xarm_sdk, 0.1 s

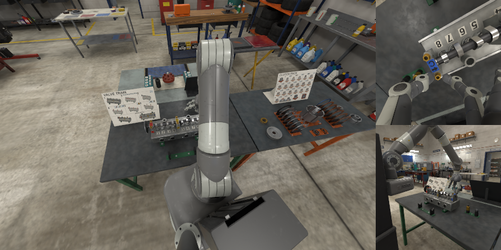R 548 -261 205, 0 0 -100, 71 70 0, 19, tips 0 -22 176, 30 125 157, 0 20 178, -30 125 157. Base. Head -26 55. Camera 5 125 959, 52 -26 -82, -44 -90 0
arm.set_servo_cartesian([548.3, -261.5, 205.4, -179.9, 0.2, 134.8])
arm.set_gripper_position(104)
arm.move_thumb(0.0, -22.2, 176.0)
arm.move_index(30.3, 124.9, 156.6)
arm.move_middle(0.0, 19.8, 178.3)
arm.move_ring(-30.3, 124.8, 156.9)
base.move(0.0, 0.0, 0.0)
head.move(-26.3, 54.9)

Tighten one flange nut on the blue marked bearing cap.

arm.set_servo_cartesian([547.9, -262.5, 205.3, -179.9, 0.2, 163.3])
arm.set_gripper_position(50)
arm.move_thumb(0.0, -17.2, 176.0)
arm.move_index(30.3, 125.2, 156.2)
arm.move_middle(0.0, 14.8, 178.2)
arm.move_ring(-30.3, 124.7, 157.0)
head.move(-26.2, 54.9)
